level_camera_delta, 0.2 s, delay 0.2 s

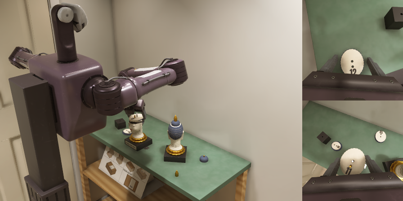R -98 781 1551, 16 87 47, 95 0 -31, 73. L -391 932 1813, 47 87 18, 37 0 -93, 86. Base. Camera 948, -1 41 91, 100 3 0

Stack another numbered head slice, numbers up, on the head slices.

R501510500500499500497 L500500500500500500493 B500500500
